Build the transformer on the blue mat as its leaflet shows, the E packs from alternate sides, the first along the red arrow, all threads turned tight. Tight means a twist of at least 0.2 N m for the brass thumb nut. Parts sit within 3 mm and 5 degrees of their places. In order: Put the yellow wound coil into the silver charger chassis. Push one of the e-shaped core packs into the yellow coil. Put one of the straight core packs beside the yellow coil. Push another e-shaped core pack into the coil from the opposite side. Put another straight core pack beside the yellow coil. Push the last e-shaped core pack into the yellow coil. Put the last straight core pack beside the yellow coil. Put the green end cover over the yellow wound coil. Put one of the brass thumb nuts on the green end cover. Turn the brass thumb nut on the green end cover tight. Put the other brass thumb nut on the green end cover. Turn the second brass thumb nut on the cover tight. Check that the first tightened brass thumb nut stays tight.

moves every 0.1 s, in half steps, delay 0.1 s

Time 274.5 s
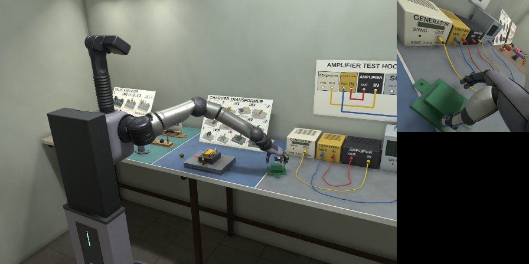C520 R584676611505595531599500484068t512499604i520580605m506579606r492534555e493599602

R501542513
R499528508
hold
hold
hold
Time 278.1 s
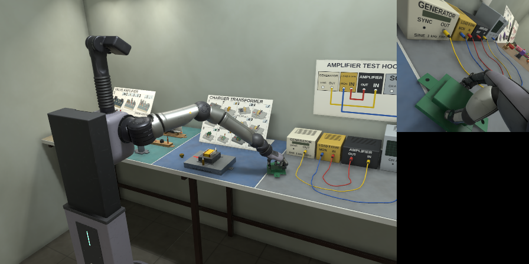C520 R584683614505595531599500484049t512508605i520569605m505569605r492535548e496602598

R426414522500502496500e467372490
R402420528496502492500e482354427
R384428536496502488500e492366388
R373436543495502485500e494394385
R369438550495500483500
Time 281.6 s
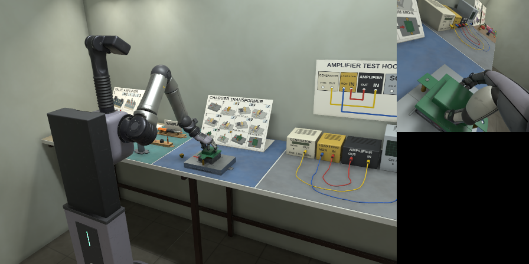C520 R503668641515595526586501449048t512508604i520569605m505569605r492536547e454562612

R498512499e472518524
R498506499e485510512
hold
hold
R498500499t500519497i500491499m500491498
Rt500506500i500497500m500497500
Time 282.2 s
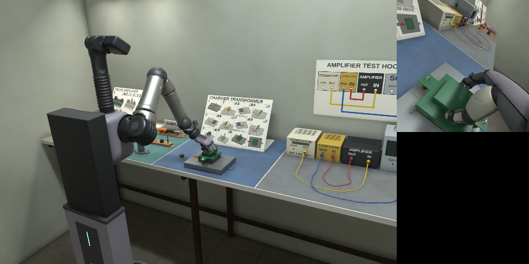C520 R503670642515595526586500449048t512508604i520569605m505569605r492536547e449565616

Rt500499500i500501500m500501500
Rt500498500i500502500m500502500
Rt500497500i500504500m500504500
Rt500496500i500504500m500505500
Rt501494500i500506500m500508500r500499504
Rt501496500m500508500
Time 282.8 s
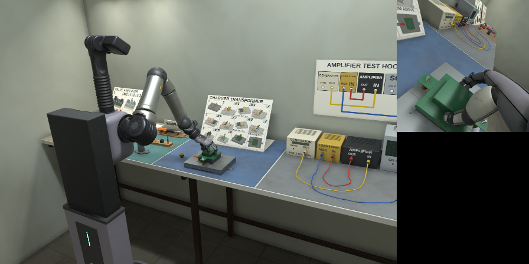C520 R503670642515595526586500449056t512504605i520573606m505572605r492536547e449565616

Rm499507500r500499505
Rr500499505
R498496499t500504500i500497500m500497501r500499505
R493478495498498499500t500512500i500489500m500488501
R487460495498494499500t500512500i500489500
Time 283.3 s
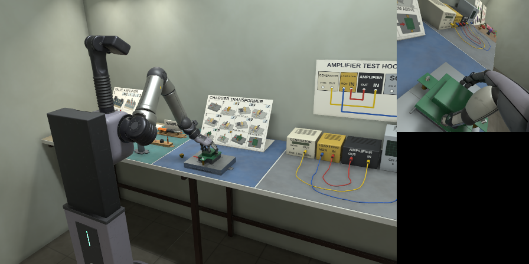C520 R503670641515595526586500449065t513501605i520577606m505580605r492534554e449565616

R481456506494484498500t500511500i500489500m500488500
R473464520491472497500t500503500i500499500m500500499
R469476531486462497500t500507499i500497499m500496499r500500498e480486490
R468482539484456496500t500508499i500496499m500496499e486488493
R468484541485454499500t500509499m500494499r500500497e499488487
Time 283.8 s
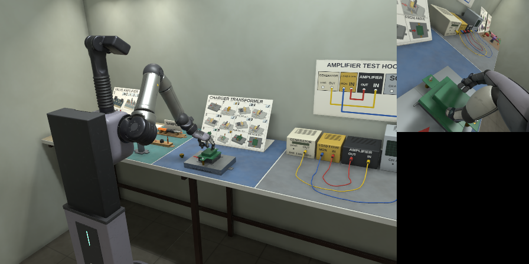C520 R500664643513596524592497460042t513513605i520567606m505568605r492533556e446560612

R468484541485452499500t500499500i500500501m500499500r500500501e510486485
R468484541487452500500t500506499i500496500m500496500r500500501e511486483
R466484541487452500500t500496501i500500501m500499501r500500502e507488486
R464488540489452500500e509490486
R461492537490452498500i500502500e516492485
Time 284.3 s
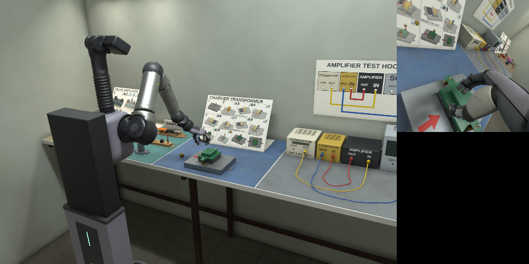C520 R493661651508598517600494492028t513521604i520561605m505562605r492533555e446557610

R458498533494452498500t500498500e522494487
R455504530498452495500e526498488
R450510526502452494500e530502494
R444518524505452491500e540510496
R443522522508454490500e549516499
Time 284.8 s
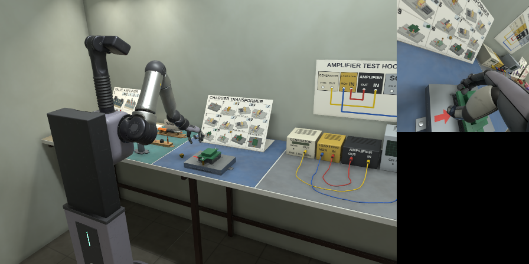C520 R485661658505599515596492526034t513516604i520563605m505563605r492533555e450556607

R441526521508454490500e557524502
R441524521508454490500e558530504
R439524520509452488500e557534508
R439524520509452488500e554540509
R442524519507456488500e549542512
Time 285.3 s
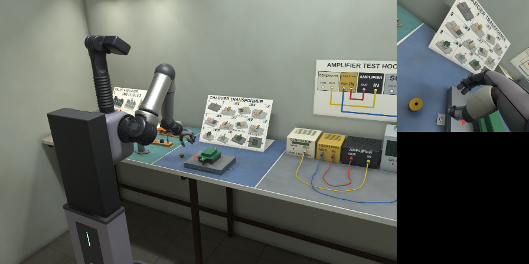C520 R474666662506598521582483555034t513516604i520563605m505563605r492533555e460561608

R451520516506462489500e539538510
R462516511505470491500e529532509
R476510506e519520505
R486504503501490496500
hold
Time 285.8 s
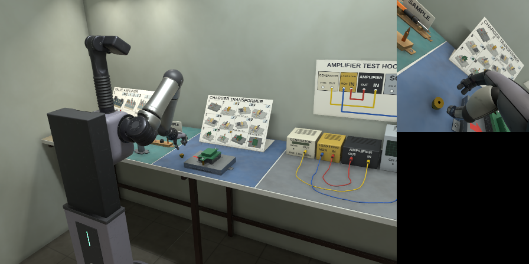C520 R465670666507596526565476572034t513516604i520563605m505563605r492533555e468568610

hold
hold
hold
R500506504493500502500
R501514509485500505500e506508502
R503524516476500508500e507512505
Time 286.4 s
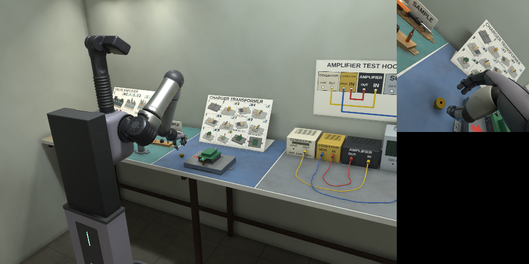C520 R464670666507596526563475574034t513516604i520563605m505563605r492533555e468568610

R501530520469500510500e498512512
R502532522467500509500
R501532522469500510500
R498532516476500506500
R498534510485500505500
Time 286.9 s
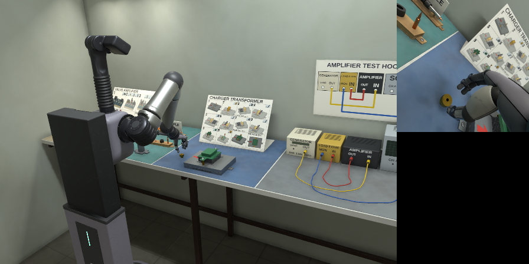C520 R465676669502600509564492576034t513516604i520563605m505563605r492533555e466570613

R499536504
R499536502
R498526499
R498514499
R498504499
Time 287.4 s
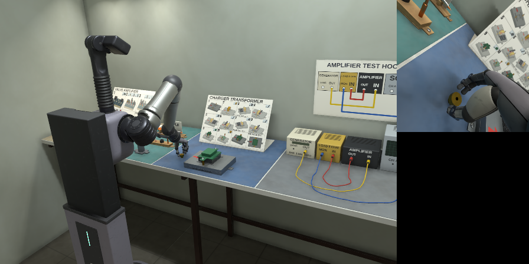C520 R465684670499600500564500577034t513516604i520563605m505563605r492533555e465575617

hold
hold
Rt500504500i500496500m500496500
Rt500505500i500495500m500495500
Rt500505500i500495500m500495500
Rt500504500i500495500m500495500
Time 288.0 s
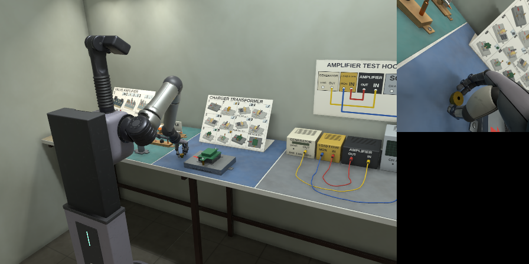C520 R465684670499600500564500577029t513519604i520560605m505560605r492533555e466576617

Rt500504500i500495500m500495500
Rt500504500i500495500m500495500
Rt500499500i500495500m500499500
Rt500501500i500498500m500499500
Rt501511498i499496499m500495498r500500499
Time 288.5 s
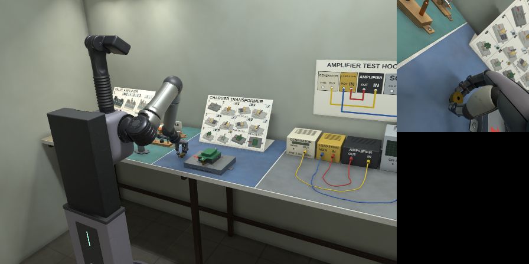C520 R465684670499600500564500577020t513521605i520554606m505555606r492533555e466576617

Rt502521494i499493497m500490496r500500497
hold
Rt501519494i499490497m499490496
Ri498490497m499489496r500500498
Rr500500498
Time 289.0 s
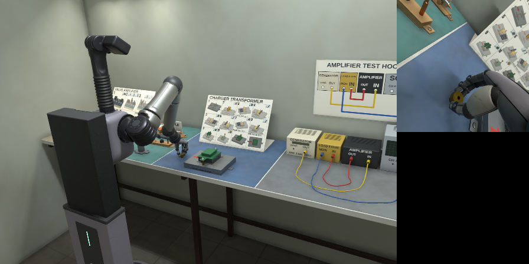C520 R465684670499600500564500577017t513524604i521553605m506554606r492533553e466576617

Rm500490496r500500498
hold
Rr500500498
R498496499
R498492499
R502482494500498500500r500501498
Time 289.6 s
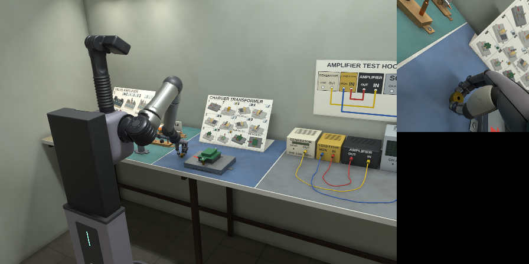C520 R465684670499600500564500577017t513523605i520553605m505553606r492534549e466576617

R510466485500496500500
R524450464500492500500
R541440441498488499500
R555436420500484500500r499501499
R562434408500482500500e549438390
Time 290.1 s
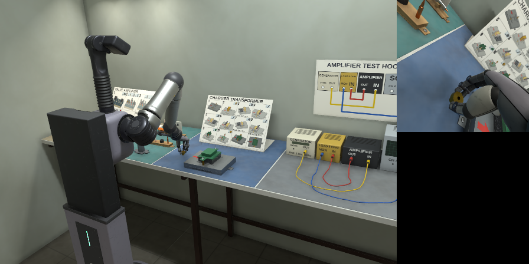C520 R468678666499600500561500579017t513523605i520553605m505553606r492534548e468569611

R563436404500482500500
R563434404500482500500t502521492i498490496m500489495r500501500
R563436404498480499500t502524491i498488496m500488495
R563436404498480499500t503526490i498487496m500487494e522460353
R561450403500480500500e524480353
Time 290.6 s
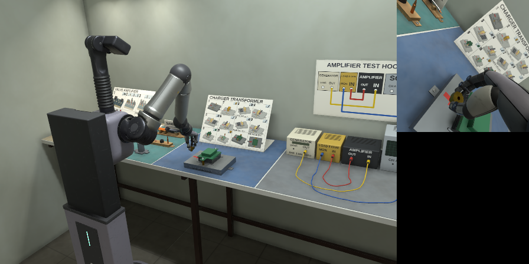C520 R481664647500600500551500586017t513524604i520553605m505553606r491536547e478558587

R560474407500482500500e533506359
R551504421500484500500e543530384
R536532443e550550416
R521538465e545550448
R508528484498498499500e529534474
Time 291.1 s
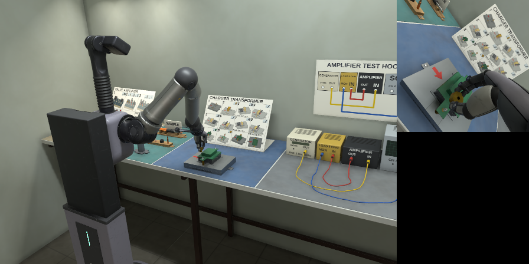C520 R493660629499600501540500592017t513524605i520552606m506553606r491536547e485559560

hold
hold
hold
hold
R500504500
